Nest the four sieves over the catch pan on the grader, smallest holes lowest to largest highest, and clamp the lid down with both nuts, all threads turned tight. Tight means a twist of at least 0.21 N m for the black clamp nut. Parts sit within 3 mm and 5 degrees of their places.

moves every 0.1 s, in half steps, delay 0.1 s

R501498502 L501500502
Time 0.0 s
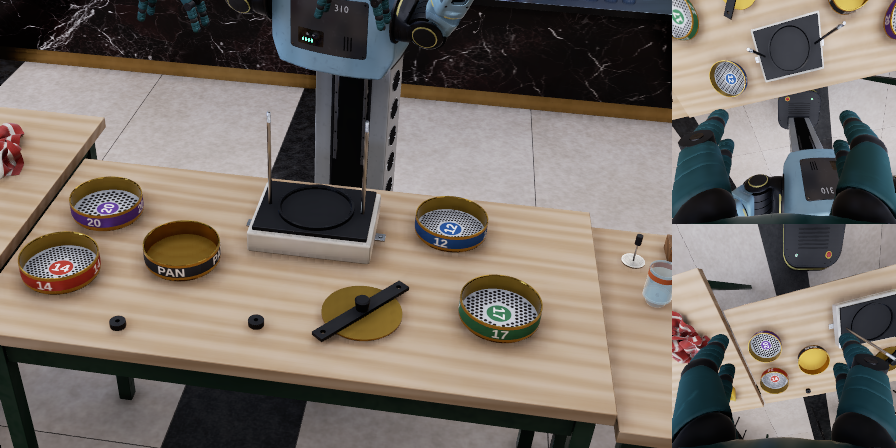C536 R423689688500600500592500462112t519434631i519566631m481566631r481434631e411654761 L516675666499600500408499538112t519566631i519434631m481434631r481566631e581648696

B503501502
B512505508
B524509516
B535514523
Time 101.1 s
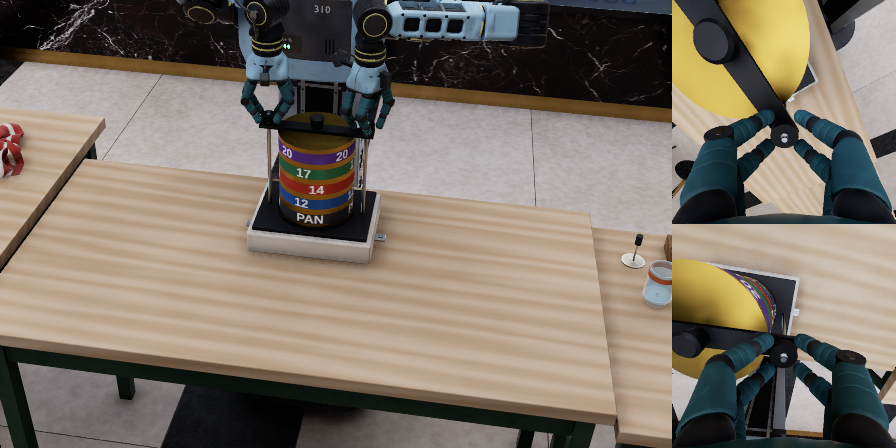C536 R475719644500600501400500490020t519482631i519518631m481518631r481482631e416636684 L524719636499600500556500583019t519518631i519482631m481482631r481519631e598672653

R499500504501360498500e467540471 L499498502500360500500r500499500
R497500503498360499500 L499498504500360500500
R498500501498360499500 L499498504498360499500
R499500502500360500500e478540475 L499500502498360499500e498486506
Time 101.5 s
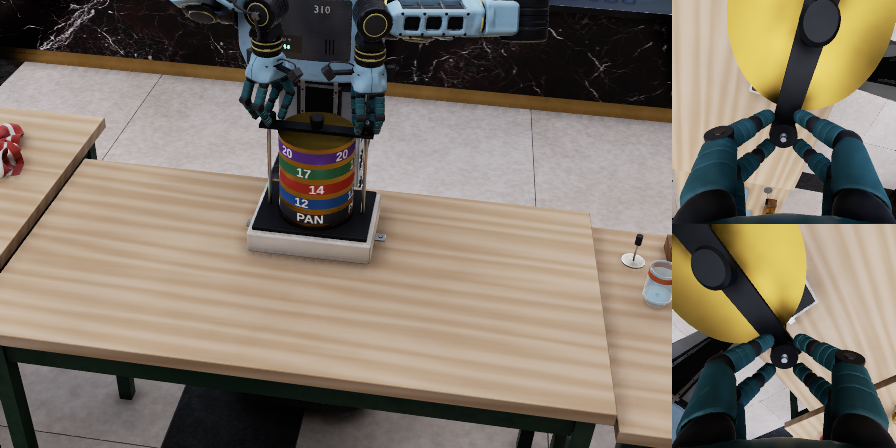C536 R475719644500600501431501427020t519482631i519518631m481518631r481483631e410643679 L524719636499600500489500599019t519518631i519482631m481483631r481518631e598669654

R499500502500360500500 L499500502500360500500
R499498502500360500500e483536478 L499500502500360500500
R499498502500360500500 L499498502500360500500
R499500504500360500500e487534481 L499498504500358500500e496482505
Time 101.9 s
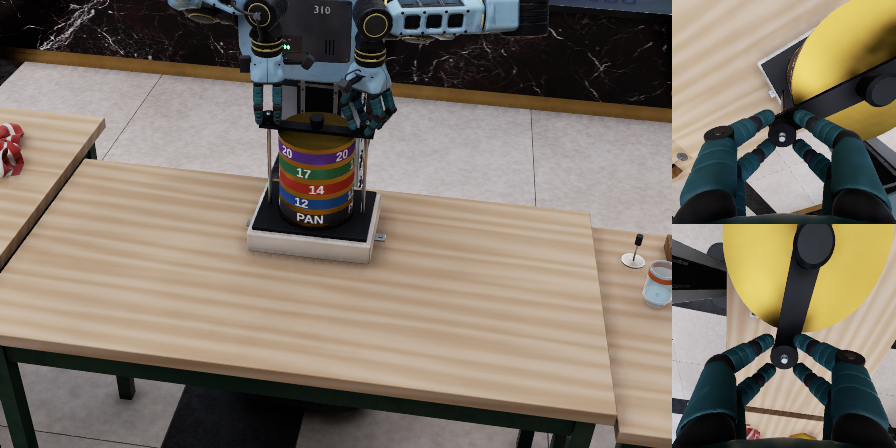C536 R475719644500600500506500400020t519482631i519518631m481518631r481483631e406650675 L524719636499600500420500560019t519518631i519482631m481483631r481518631e598667655

R499500504500360500500 L499498504500358500500
R499500504500360500500e490532485 L499500504500360500500
R499500502500360500500 L499500502500360500500
R499500502500360500500e494530486 L499498502499360498500e494480507
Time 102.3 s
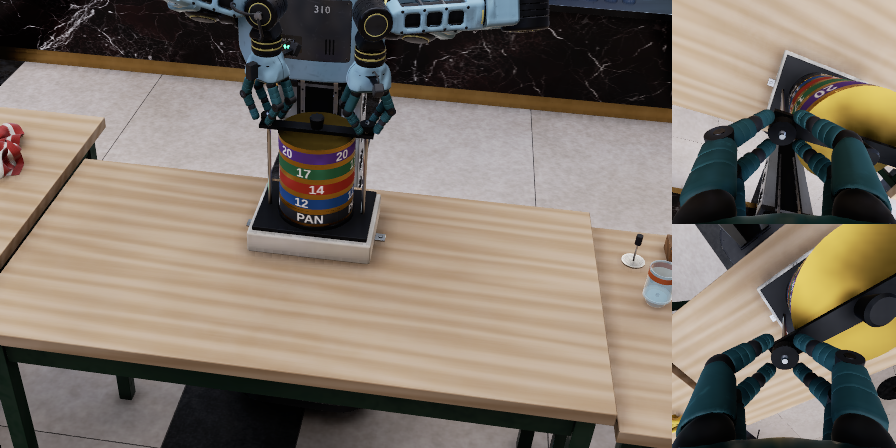C536 R475719644500600500583500444020t519482631i519518631m481518631r481483631e404656672 L524719636499600500404499473019t519518631i519482631m481483631r481518631e598665656

R499500502500360500500 L499498502501360498500
R499500502500360500500 L499498502500360500500
R499500502500360500500e496528486 L499498502500360500500e496480507
R499498502500360500500 L499500502498360499500
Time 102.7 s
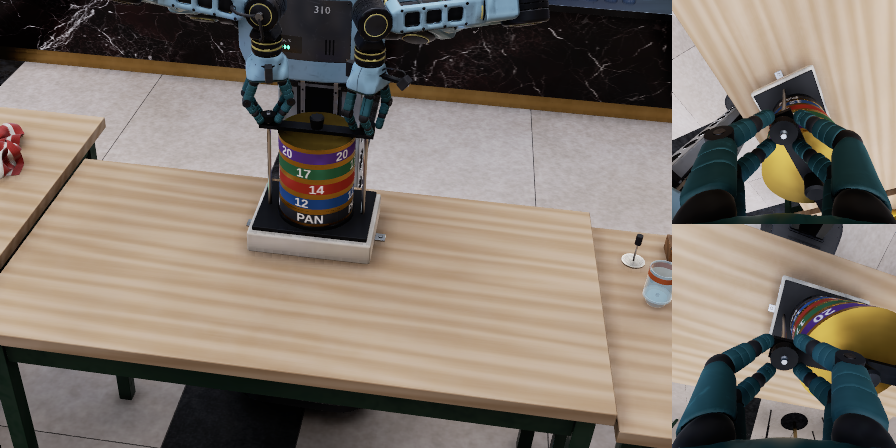C536 R475719644500600500598500522020t519482631i519518631m481518631r481483631e403661669 L524719636500600500454500411019t519518631i519482631m481483631r481518631e597662658

R499498502500360500500 L499500502498360499500
R499500504498360499500e497526491 L499500504500360500500e493478508
R499500502498360499500 L499498502500360500500
R499500502498360499500e499512496 L499498502500360500500
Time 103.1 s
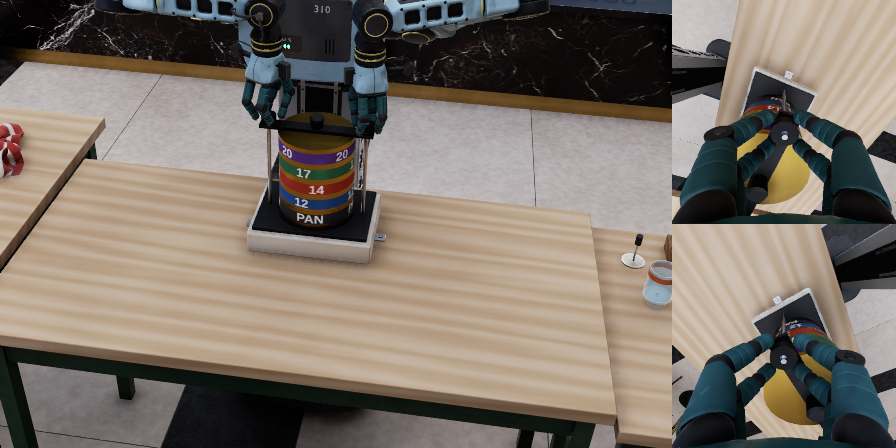C536 R475719644500600501551499586020t519482631i519518631m481518631r481483631e402666667 L524719636500600500533500406019t519518631i519482631m481483631r481518631e597659659

R499500502500360500500 L499498502500360500500
R499500504500360500500e499514496 L499498502500360500500
R499500504500376500500 L499498502500376500500
R498498501498404499500 L499500502500404500500e491480510
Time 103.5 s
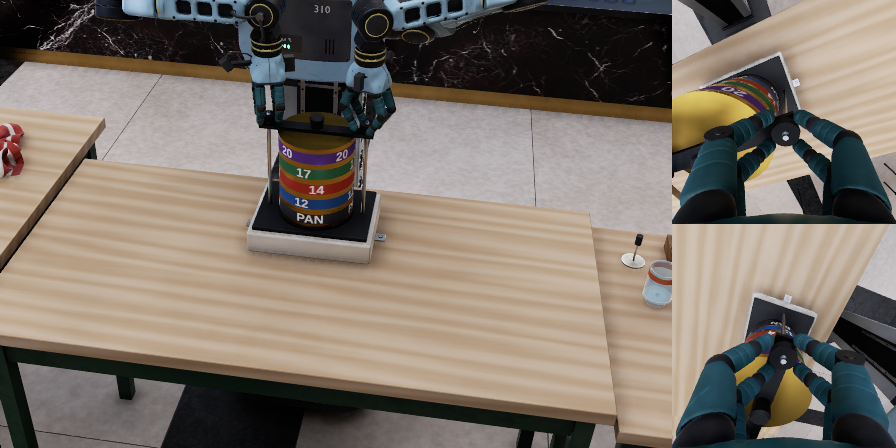C536 R475719644500600501472499596020t519482631i519518631m481518631r481483631e402669666 L524719636500600500591500459019t519518631i519482631m481483631r481518631e596655661

R498498501498440499500 L499500502500438500500
R498498501500470500500 L499500502500468500500
R499500504500488500500 L499498502
hold
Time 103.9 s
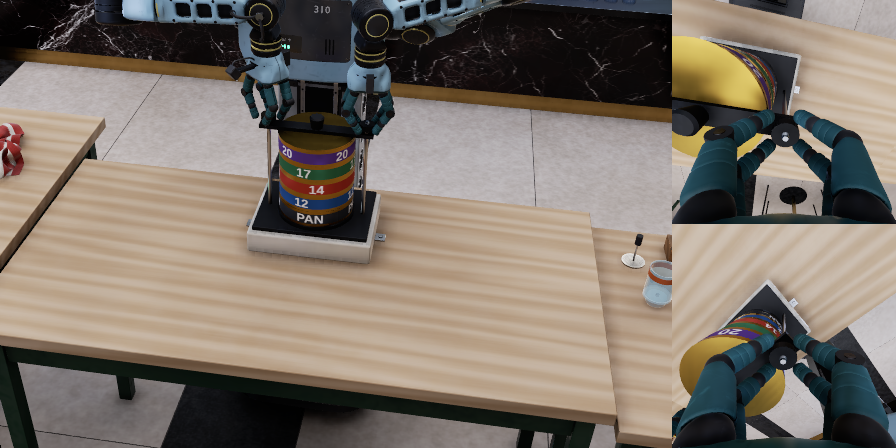C536 R475719644500600500434500575020t519482631i519518631m481518631r481483631e402671666 L524719636500600500600500503019t519518631i519482631m481483631r481518631e595652662

hold
hold
R499498502500504500500t500505500i500495500m500496500r500505500 L499500502500502500500t500495500i500506500m500505500r500495500
R499498502500508500500 L499500502500508500500
R499500502500524500500t500505500m500496500r500505500 L499500502500524500500t500495500i500506500m500505500r500495500
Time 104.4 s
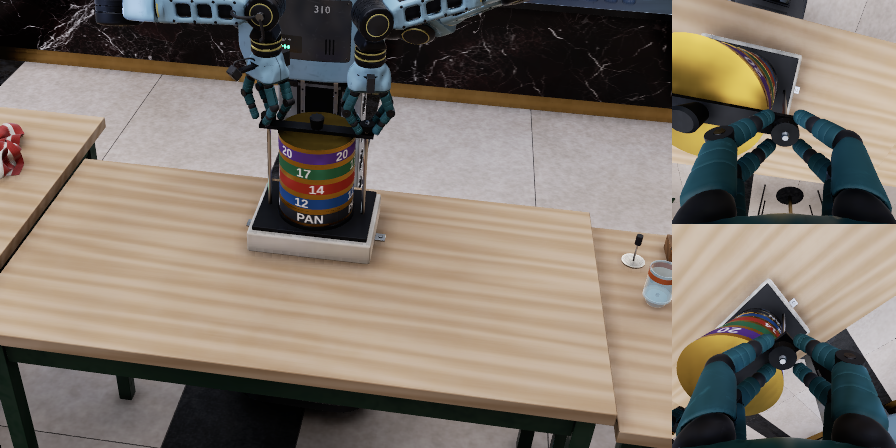C536 R475719644500600500433500574018t519483631i519517631m481517631r481484631e402671666 L524719636500600500600500504017t519516631i519483631m481484631r481517631e595652662

R499500502500546500500t500505500i500495500m500496500r500505500 L499498502498546499500t500495500i500506500m500505500r500495500
R499500502500580500500t500505500i500495500m500496500r500505500e501486504 L499498504500580500500t500499500i500506500m500505500r500495500
R498500501500610500500t500501500i500495500m500496500r500505500 L499498504500610500500t500501500i500501500m500505500r500495500
R497500503500630500500i500501500m500496500r500506500e503472509 L498500501500630500500i500500499m500500499r500494500
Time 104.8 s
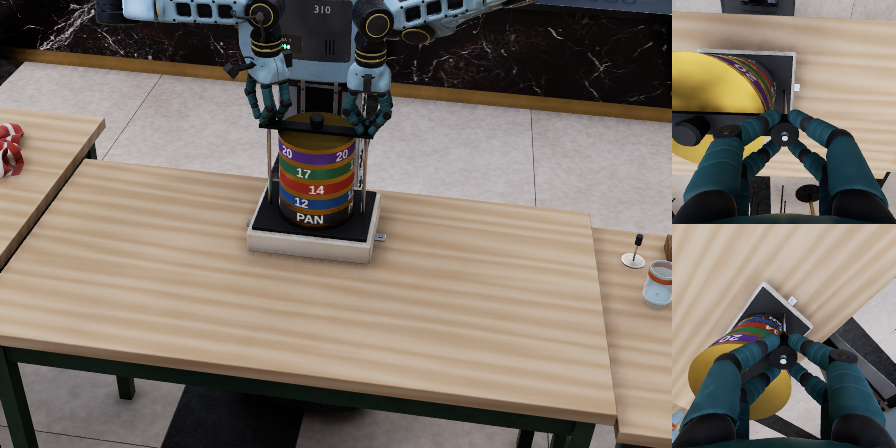C536 R475719644500600500446500584008t519488631i519512631m481513631r481489631e402670666 L524719636500600500599500488006t519511631i519489632m481489631r481512631e595654662

R497500503500638500500t500502499i500499499m500499500r500504499 L498500501500638500500t500495499i500507497m500504498r500495498
R497500503500640500500t500506498i500494497m500495498r500505497 L498500501500640500500t500492497i500512495m500508496r500491495e503518488
R497500503500640500500t500509497i500488496m500491496r500510495 L497498503500640500500t500492497i500513495m500510496r500491495
R497498503500640500500i500489496m500490496r500510495e507470511 L497498503500640500500
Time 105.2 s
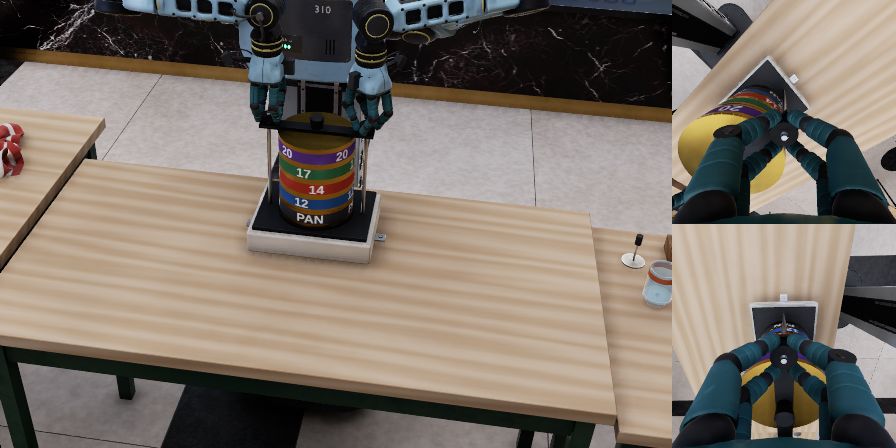C536 R475719644500600500526500596006t519489631i519511631m481511631r481491632e402666667 L524720636499600500557501418004t519510631i519490632m481492630r481509631e596658659

R497498503502640501500 L497498503500640500500
R497498503500640500500i500490496r500510496e506466514 L498498501500640500500m500507497
R497498503500640500500t499505498 L498498501498640499500
R497498503500640500500e506468514 L498498501498640499500e502514492
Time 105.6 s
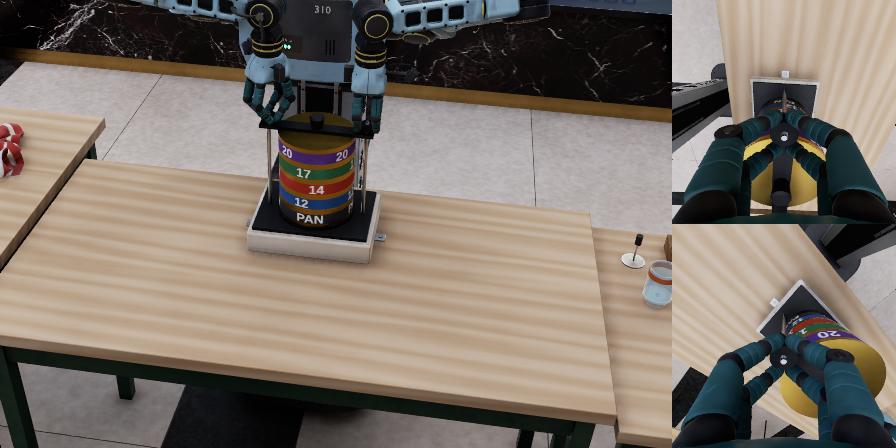C536 R475719644500600500588500547000t519493630i519509631m481508630r481492631e403661669 L524720636500600501480501402002t519509630i519490631m481493630r481508631e597661658

R497498503500640500500 L498498501500642500500
R497498503500640500500e508466517 L498498501500642500500
R497498503500642500500 L498498501500640500500
R497498503500642500500e511464520 L498498501499640502500e502512494
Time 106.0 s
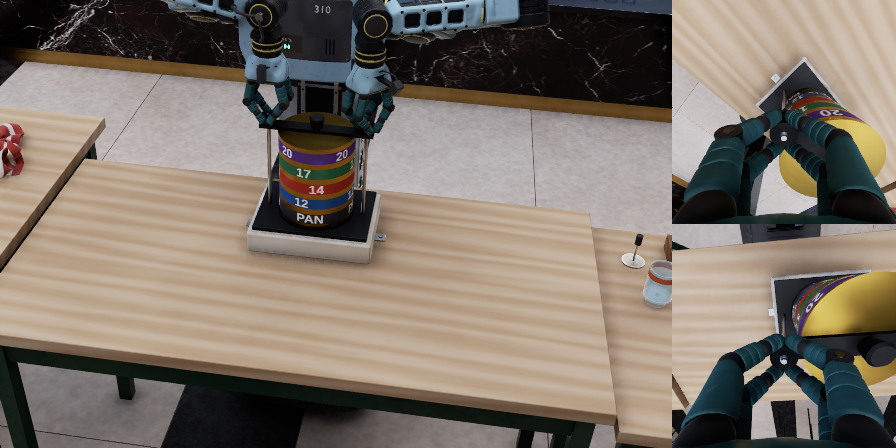C536 R475719644500600500595500468000t519493630i519509631m481509630r481493631e404656671 L524720636500600500415500448002t519508630i519490632m481493630r481508630e597664656

R497498503500640500500 L496496501500640500500
R497498503498640499500e515464521 L496496501500640500500
R497498503498640499500 L496498501500640500500
R497498503498640499500e520462525 L496498501500640500500
